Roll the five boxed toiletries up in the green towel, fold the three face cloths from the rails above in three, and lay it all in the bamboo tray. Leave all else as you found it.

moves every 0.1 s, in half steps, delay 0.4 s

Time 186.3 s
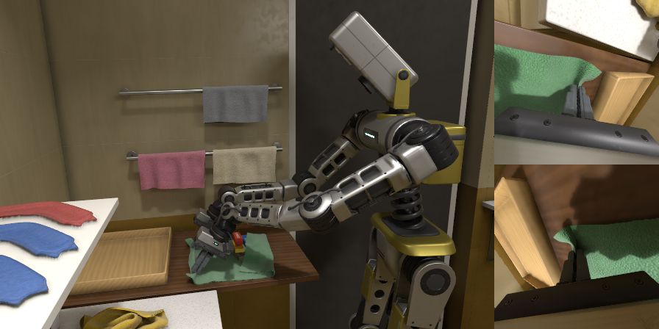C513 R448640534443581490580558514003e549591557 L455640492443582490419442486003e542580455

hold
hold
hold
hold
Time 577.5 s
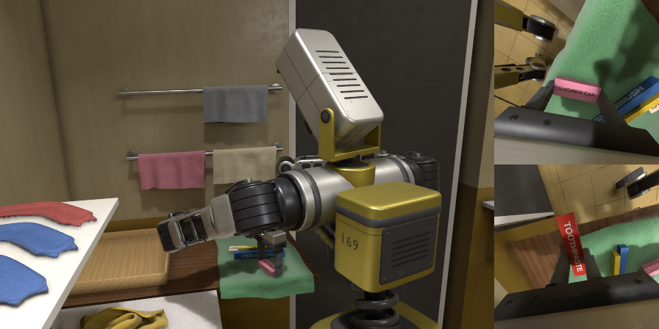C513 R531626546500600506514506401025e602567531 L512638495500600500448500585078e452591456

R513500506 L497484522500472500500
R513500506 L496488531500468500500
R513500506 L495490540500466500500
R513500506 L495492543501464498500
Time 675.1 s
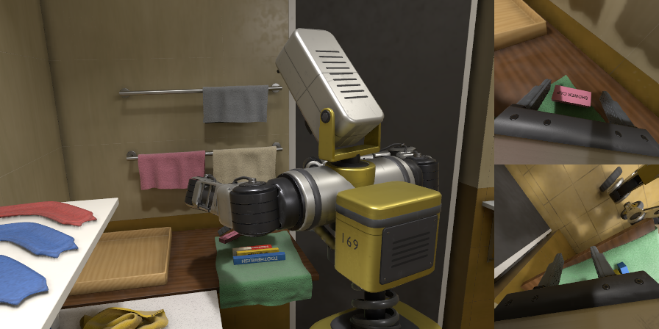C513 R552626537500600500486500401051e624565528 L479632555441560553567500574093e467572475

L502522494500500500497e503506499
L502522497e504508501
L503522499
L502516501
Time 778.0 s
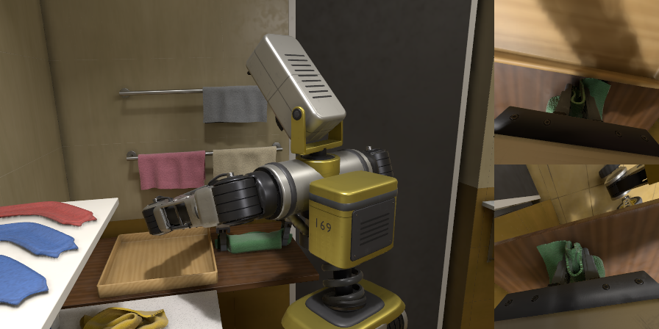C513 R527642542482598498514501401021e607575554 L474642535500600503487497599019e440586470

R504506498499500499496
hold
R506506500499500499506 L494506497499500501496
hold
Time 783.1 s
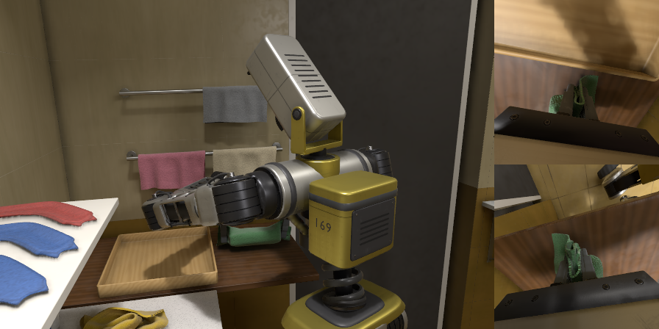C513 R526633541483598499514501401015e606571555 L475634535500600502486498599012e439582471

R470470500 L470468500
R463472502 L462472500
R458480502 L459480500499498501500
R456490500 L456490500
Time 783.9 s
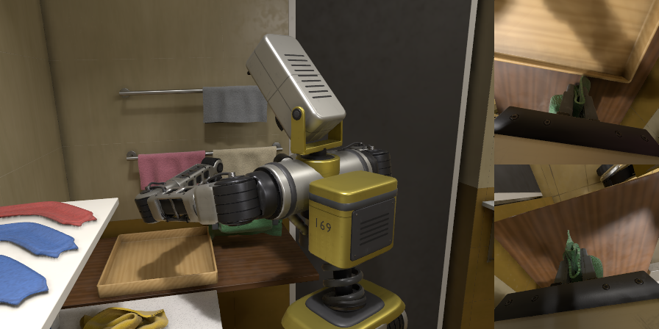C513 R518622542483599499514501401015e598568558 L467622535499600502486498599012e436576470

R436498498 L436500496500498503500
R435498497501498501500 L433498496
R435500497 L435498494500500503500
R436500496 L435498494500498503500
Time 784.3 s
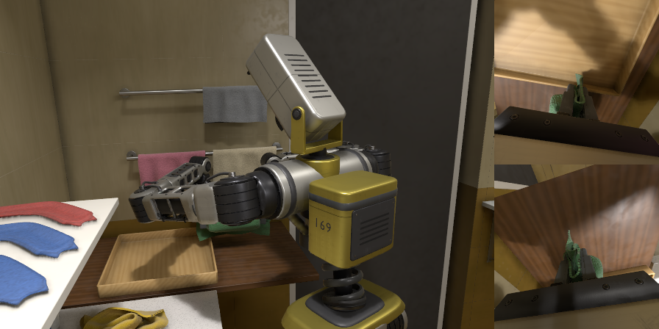C513 R507621542483599498515501401015e587567559 L455621535498600501485498599012e433575466

R437500494 L439498493500498503500
R440500494 L440500491
R442500492500498500500 L442500490500500503500e489488485
R440500491 L440500488
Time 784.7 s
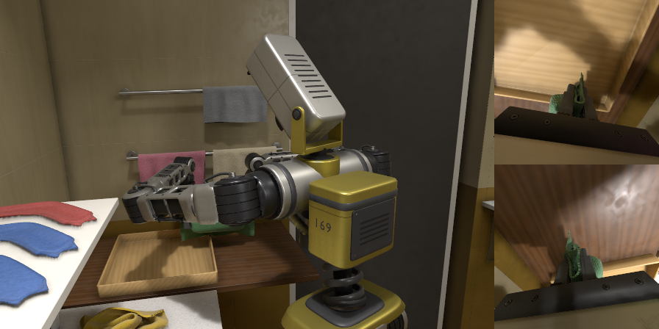C513 R493621542483599499516501401015e573568558 L442621534497600501484498599012e430573462

R439500493 L440500488500498503500
R439502493501500501500 L439500490
R442502492 L442500490500498503500
R443500491501498501500 L443500488
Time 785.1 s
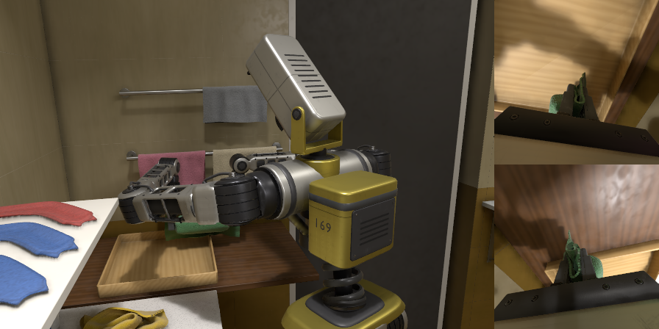C513 R479621540483599498517501401015e557568554 L427621532495600501484498599012e427571459

R446500491 L446500491
R450502492 L447500492499500501500
R454504493 L454502493499500504500
R457504493500500500506 L459504492499498504500
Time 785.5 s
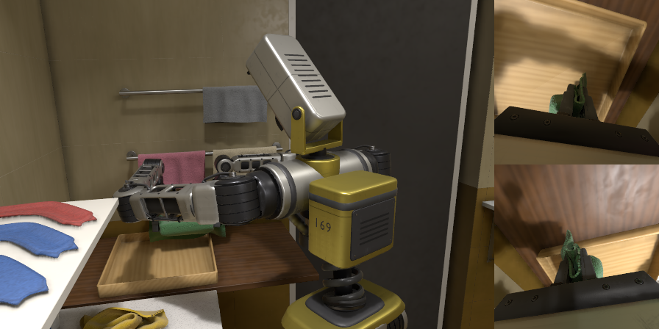C513 R467621538483599499517501401015e548568549 L416621530494600501483498598012e427571457

R463506493 L463506490
R469508493 L467508491
R474512493501498501500 L474510493500500503500
R480512492 L480512492
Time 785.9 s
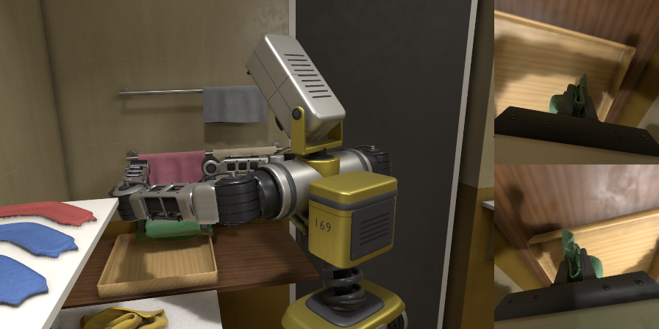C513 R455622537483599499518502402015e535568540 L404621528493600501482498598012e427570458

R486510495 L486510492500500503506
R491506498 L491508495
hold
hold
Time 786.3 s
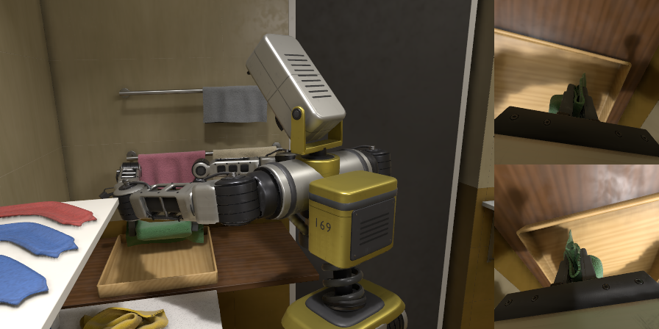C513 R449624535483599499518502402015e529569534 L397623526491600500482498598012e427570458

R500500500
hold
hold
hold
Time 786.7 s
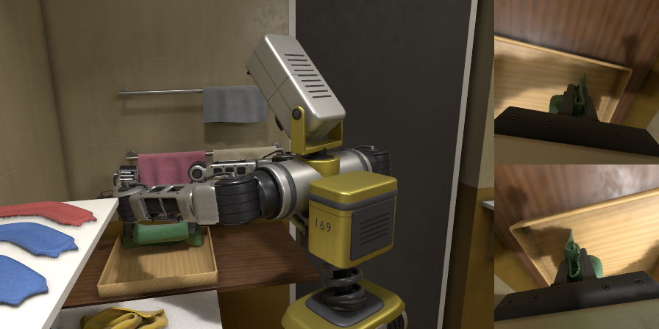C513 R447625534483599499518502402015e528569533 L396625525491600500482498598012e426570457

R500500503 L499502504
R500502506 L497504506
R499506510501500501500 L498508509501498499500
R498508511 L498510511
R498510514503500500500 L498512514503500500500
R498510514504500501500 L496512516503500503500
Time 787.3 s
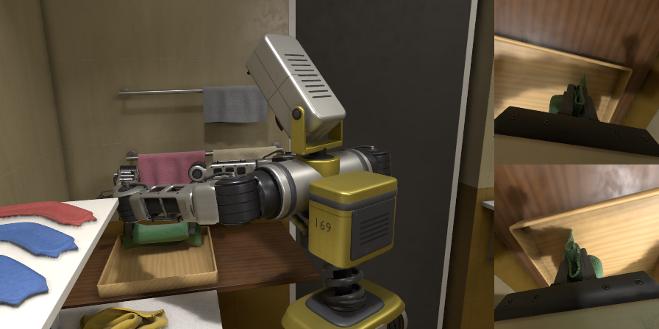C513 R447625535483599499518502402015e528569533 L396625525491600500482498598012e427571458

R496512516504500501500 L496514516504500504500
R498514517504500501500 L498514517504500504500
R498516517504500501500 L497514519504500504500
R498514517504500501500 L495514517
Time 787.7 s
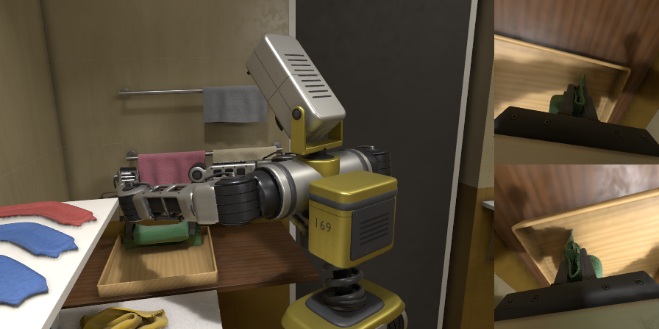C513 R446627537483598500518504402015e528570532 L395627528491600502482496598012e429571461

R497514519504500501500 L498516517503500503500
R497514519506500500500 L496514516504498504500
R498514514506500500500 L496514516504498504500
R499514513504500501500 L498514514506500503500
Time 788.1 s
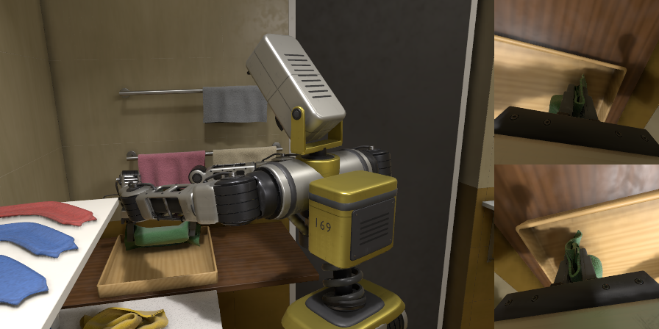C513 R446630541482598503518507402015e527571531 L394630532489599505482493598012e431572464

R498516514504500501500 L499514513
R498514511 L498514511
R497512506503500500500 L498514509503500500500
R499512504503500503500 L499512504504500501500
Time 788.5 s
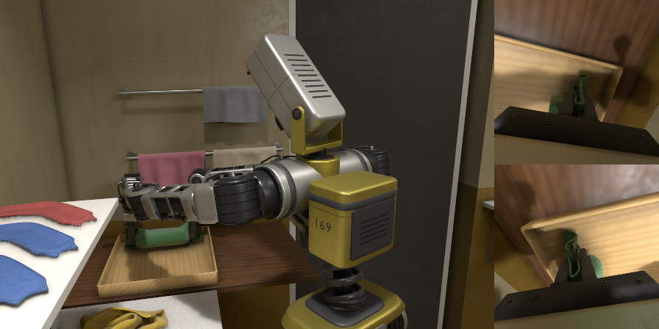C513 R445633544482598506518510402015e526572530 L394633535487599507481491598012e433573466

R500512503503500503500 L499512501
R501510501 L500510500
R501508501 L501508501501500501500
R500506500501500499500 L499506501
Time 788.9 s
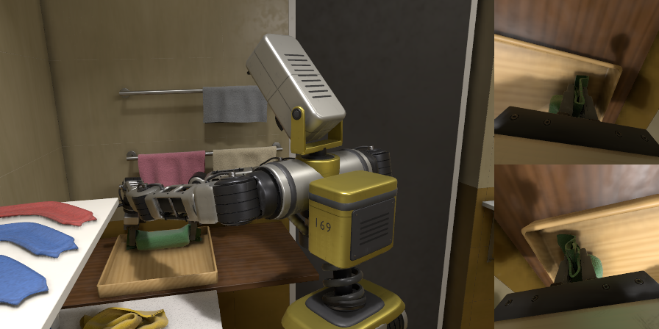C513 R445636546481598509518512402015e525573528 L394636537487599509482488598012e435575469

hold
hold
hold
hold
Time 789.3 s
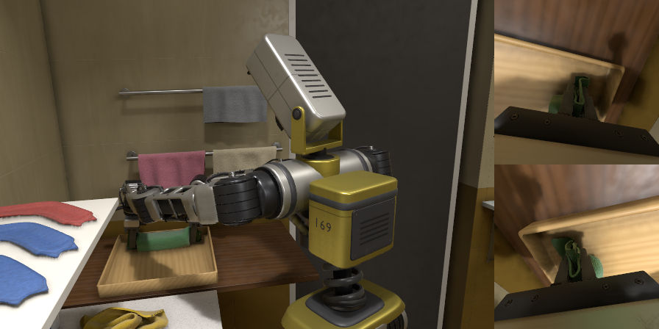C513 R445638547480598510518513403015e526575529 L394638537486598511482487597012e434576468

hold
R501502501 L499504499
R503504503500500500513 L497506500500500500516
hold
R501502501500500500516 L497502500500500500521
R501500499 L499498499
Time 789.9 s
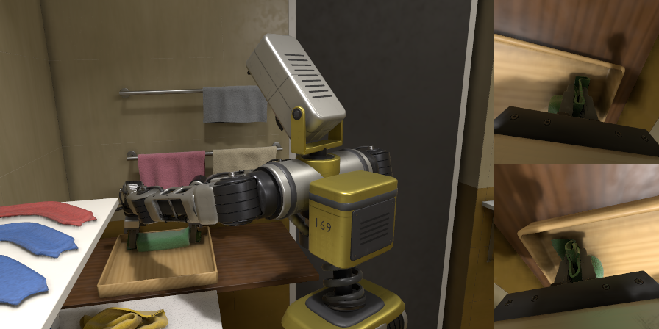C513 R445639546481598510518514403015e526575528 L393639537486598511482486597012e434576468

R500498497500500500518 L500498497500500500518
R500496497e502490504 L501496496
R500494494500500500518 L501496496500500500518
R501494493 L501494496
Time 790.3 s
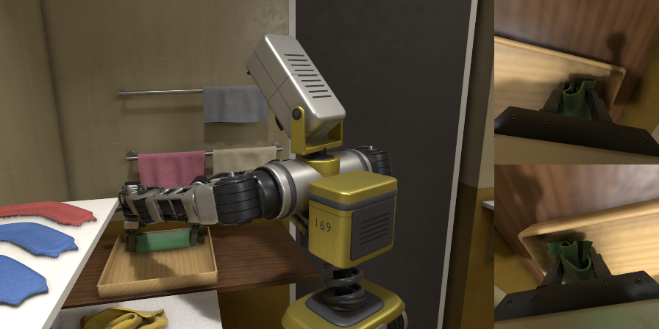C513 R445639547481598510518514403044e526575529 L393640537486598511482486597044e435576468

R501494493500500500510 L501494493500500500510
R501492496 L501494493
R501492496500500500504 L501492496500500500504
R504488496 L503486494
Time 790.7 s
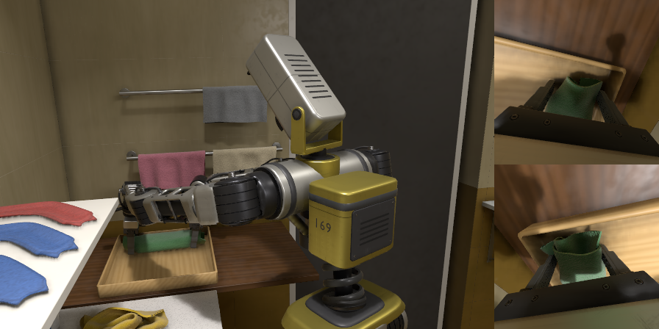C513 R445638546481598510518514403080e526574529 L393639537486598511482486597080e434576467

R508482494 L505480494e487486485
R508472494 L505472494
R507466493 L505466494
R507462493 L507464493
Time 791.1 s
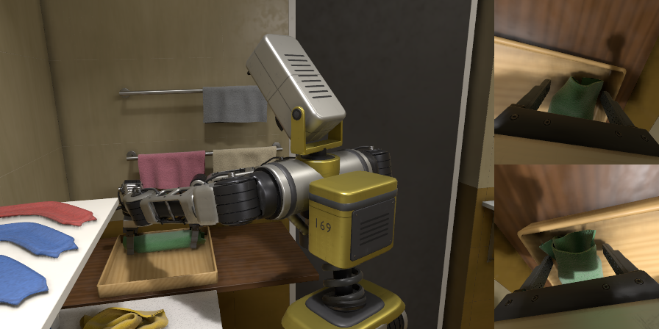C513 R446637545481598511518514403094e527573531 L393637535486598511482486597094e432576464

R509462490 L507462490500500500503
R508466491 L507466490
R507476493 L504474490
R503488494 L503486494
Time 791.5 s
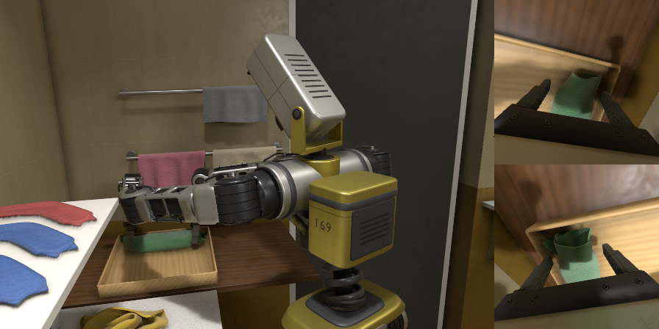C513 R447631543481598511518514403094e529570534 L395631534485598511482486597094e429573461

hold
hold
hold
hold
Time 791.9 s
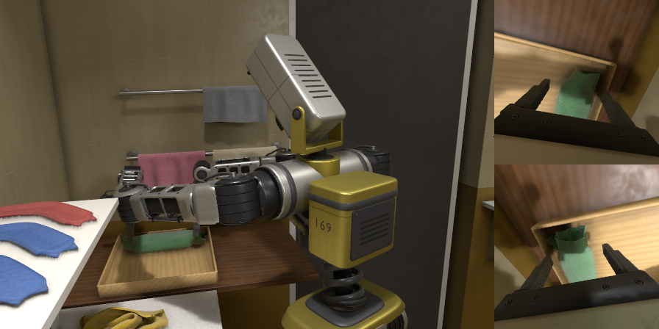C513 R449624541481598511518514403094e531567537 L396624532485598511482486597097e427571457

R503500497497506500500
R507500493497514500496
R511500488496522499500
R512500487494528497496
R514500485493532499500
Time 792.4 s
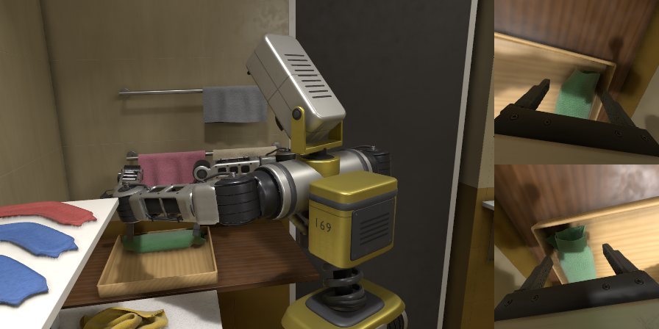C513 R449624541481598510517513402094e532567537 L396624532485598511482486597097e426571457

R515500484493534499496
R516500482491534498500e506494505
R516500482491534498496e506496505
R515500487491536498500
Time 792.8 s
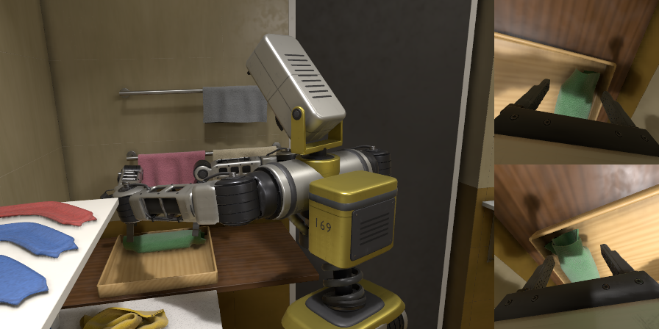C513 R452624538484598510497509400087e533567538 L396624532485598511482486597097e426571457

R514500485491536498496
R514500485491534498500
R514500485493534499496
R512500487493536499500
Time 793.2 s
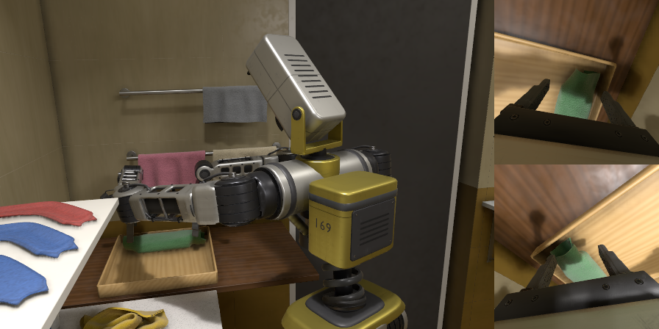C513 R455624535487599508475504403079e533567539 L396624532485598511482486597097e426571457

R511500485491536498496
R512502487494534497500
R512502487496534496496
R511502488496536496500e500496500
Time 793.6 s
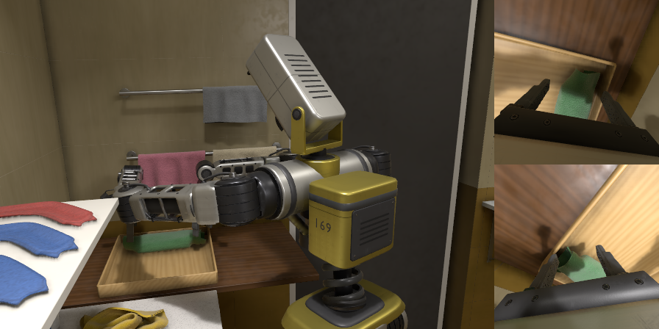C513 R457624532489599505451499413071e534568539 L396624532485598511482486597097e426571457

R511502488496536496496
R511502488498536496500
R511504488496536496496
R509504490496534496500
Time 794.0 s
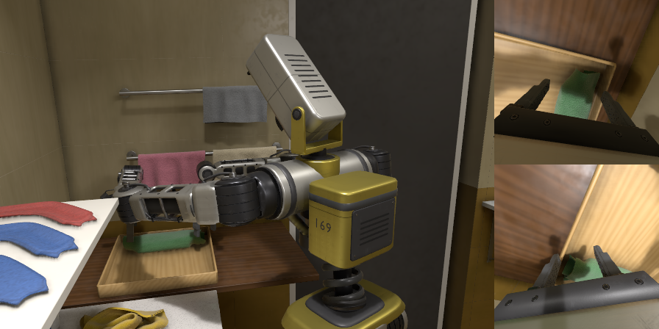C513 R460624529493600503427497432063e535569540 L396624532485598511482486597097e426571457

R509506490496534496496
R509506490497536497500
R510508493498534496496
R507512495498528496500
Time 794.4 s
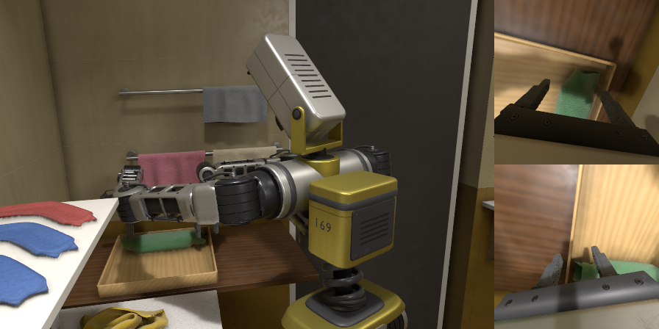C513 R462625527496600502413498451055e535569540 L396624532485598511482486597097e426571457

R504516496499520499496
R504516498499512501500
R504514498500508500496
hold
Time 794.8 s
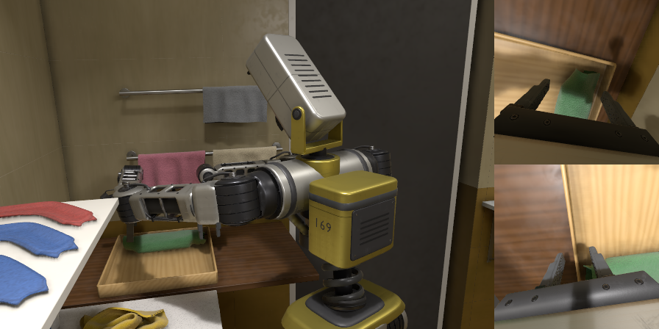C513 R464626525500600501403500474047e535571539 L396624532485598511482486597097e426571457

R500502500500500500496
hold
hold
hold
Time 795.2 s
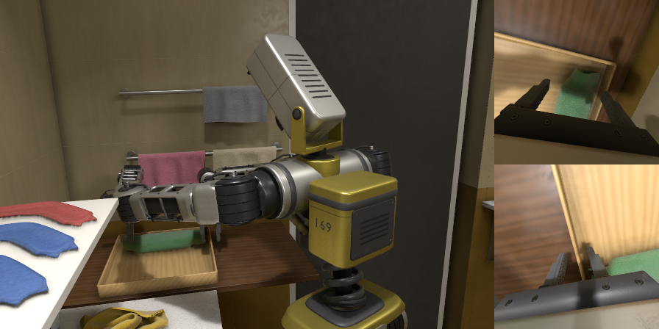C513 R465630524500600500401500483039e535573539 L396624532485598511482486597097e426571457

R499506499
R499514499500500500497
R499522499
R500524500499502499496
R500526500
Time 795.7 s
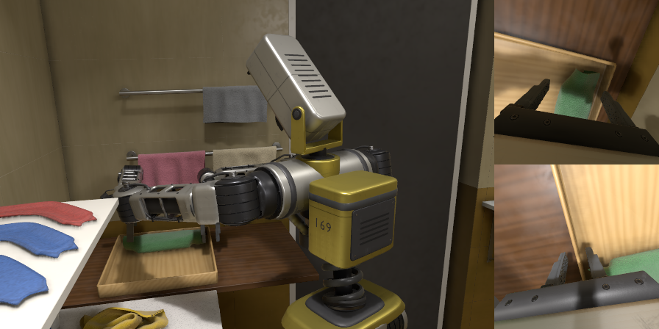C513 R465630525499600500402500483035e536574539 L396624532485598511482486597097e426571457

R499524499500500500496
R499520499
R500514500
hold
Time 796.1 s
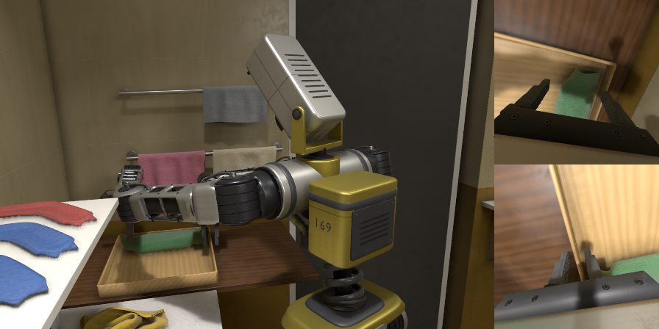C513 R465634524500600500401500483028e535575539 L396624532485598511482486597097e426571457

hold
R500500500
hold
R500500500500500500476
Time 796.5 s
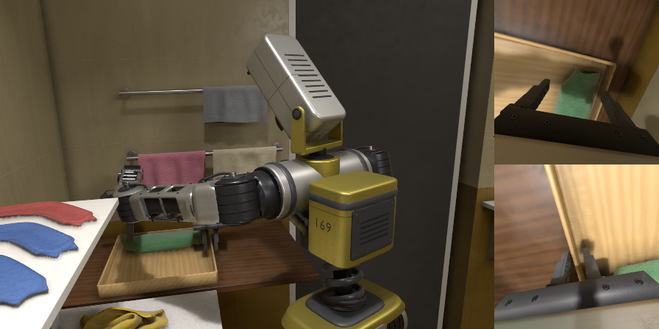C513 R464638524500600500401500483024e535578538 L396624532485598511482486597097e426571457

hold
hold
hold
hold
hold
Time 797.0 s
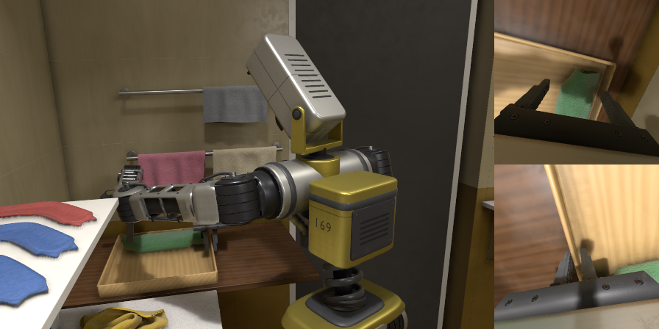C513 R465638524500600500401500483006e535578538 L396624532485598511482486597097e426571457

R509500502e506494508
R519500506
R532500513 L500500500
R540500515
R546500515
R547500516
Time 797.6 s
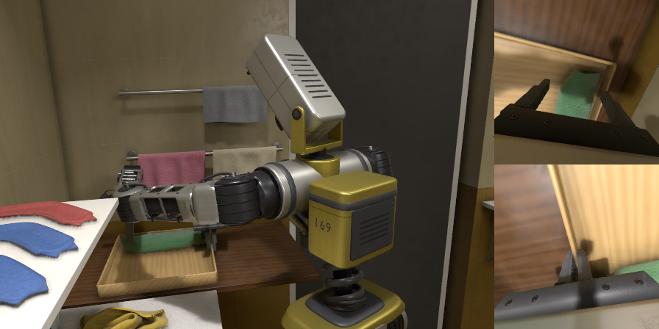C513 R466638525500600500401500483007e537577539 L396624532485598511482486597097e426571457

R549500518
R549500518
R549500518e542494525
R549500518
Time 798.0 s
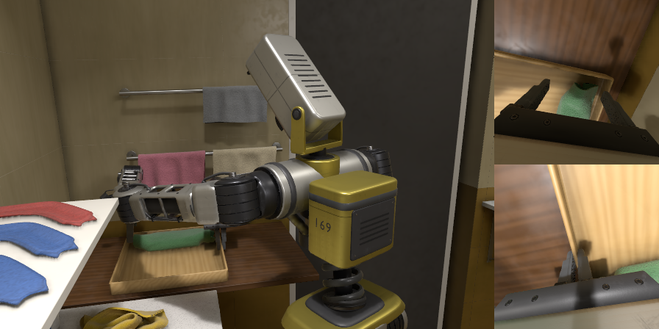C513 R474638527500600500401500483007e543578544 L396624532485598511482486597097e426571457

R550500516
R550500516
R547500516
R547500516
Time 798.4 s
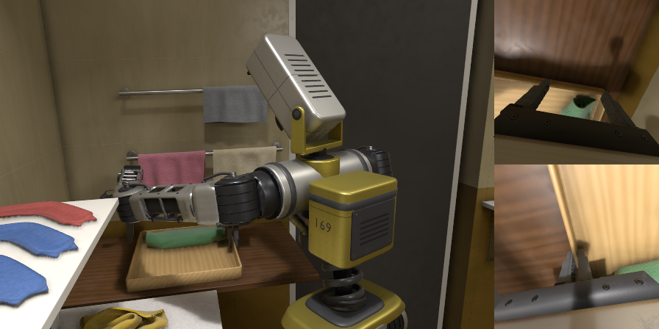C513 R486638532500600500401500483007e555577551 L396624532486598511482486597097e426571457

R549500518500502500500
R550498516
R549498518
R547498516
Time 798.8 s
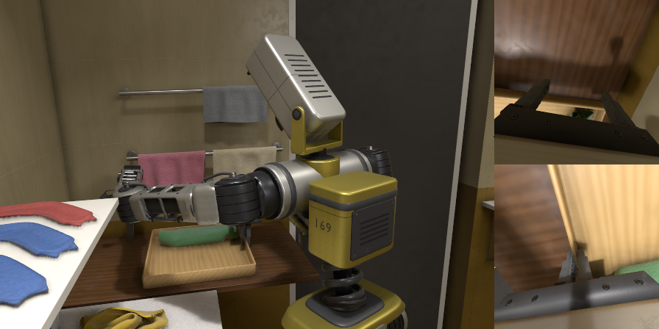C513 R495638535500600500401500483007e563577554 L396624532486598511482486597097e426571457

R549498518
R549498518e548486507
R547498516
R547498516499502499500
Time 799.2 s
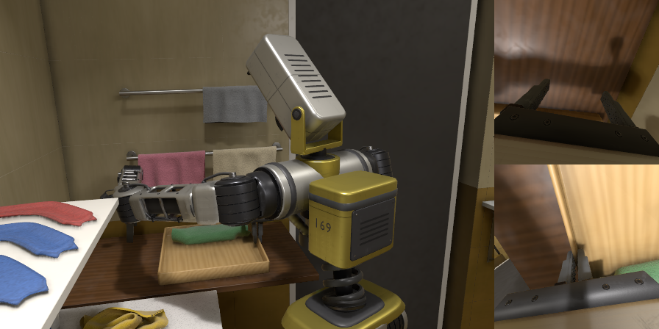C513 R507638539500600500401500483007e577577557 L396624532486598511482486597097e426571457

R549498518
R550498516
R549500515
R547500516500502500500
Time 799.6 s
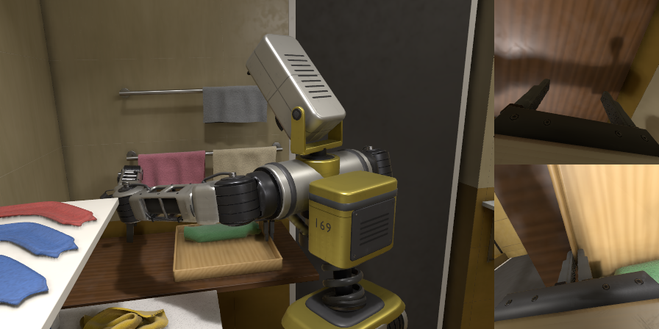C513 R516638542500600500401500483007e585575558 L396624532486598511482486597097e426571457

R543498515
R539498514
R529498510
R520498505
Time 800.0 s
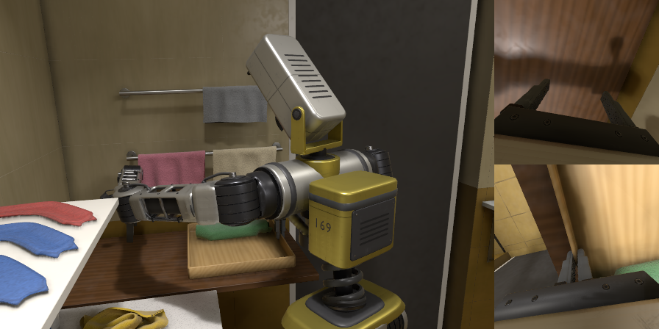C513 R528638546500600500401500484007e599574557 L396624532486598511482486597097e426571457

R509498502
hold
R501500501
hold
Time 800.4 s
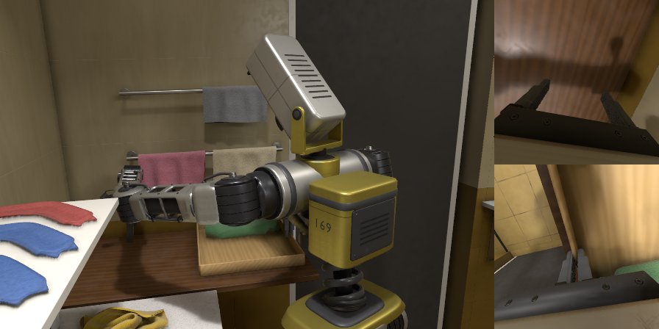C513 R534638548500600500401500484007e605573555 L396624532485598511482486597097e426571457

hold
R500498500500502500511
hold
R500498500500500500500
hold
R500500500500500500506
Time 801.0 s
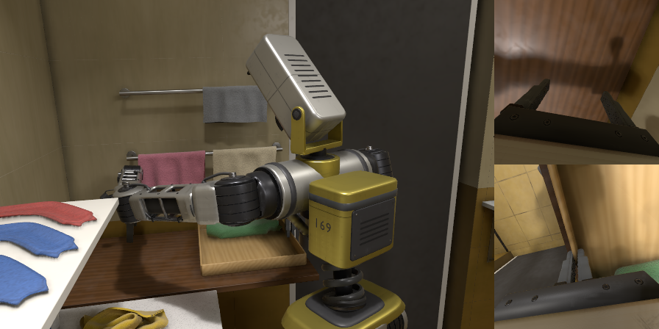C513 R535638548500600500401500484007e606573555 L396624532485598511482486597097e426571457

R500494500
R500488500
R500488500
hold
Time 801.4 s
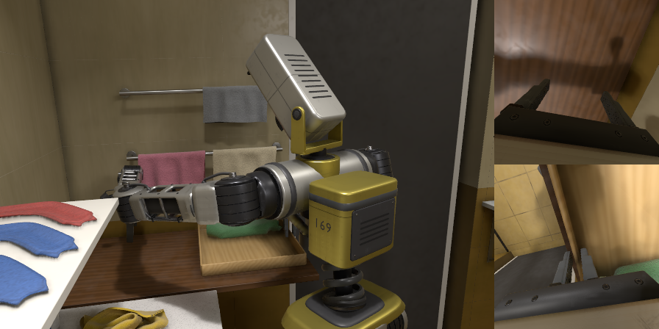C513 R535638548500600500401500485018e606573555 L396624532485598511482486597097e426571457

hold
hold
hold
Le504518504
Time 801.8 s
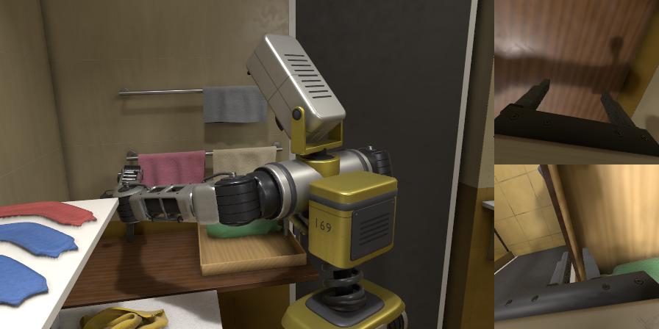C513 R535636548500600500401500485024e606572555 L396624532485598511482486597097e426571457

Le509532505
L500502500e512534508
Le512530508
Le513528509
Le515528511
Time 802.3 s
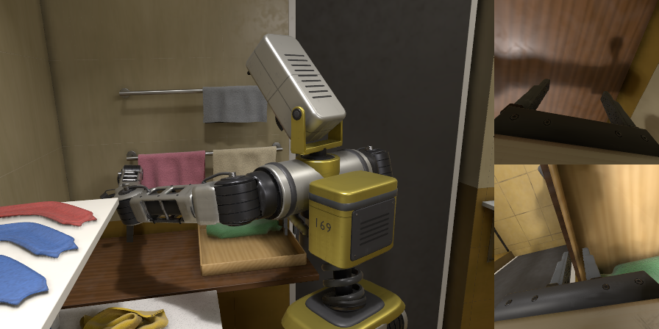C513 R535636548500600500401500485024e606572555 L396624532486598511482486597097e427574458

Le516528512
Le518528513
Le519526515
Le519522515
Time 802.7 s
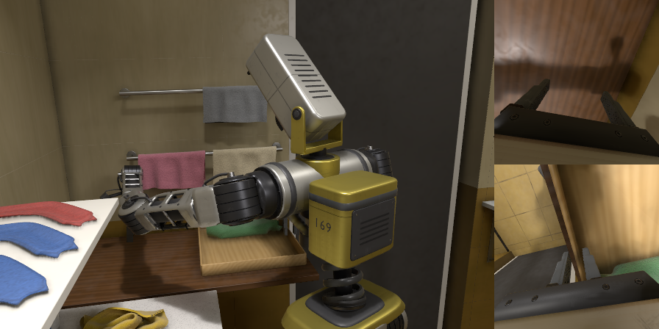C513 R535636548500600500401500485024e606572555 L396624532486598511482486597097e429579459

hold
hold
hold
R500494500 L500496500501500499497
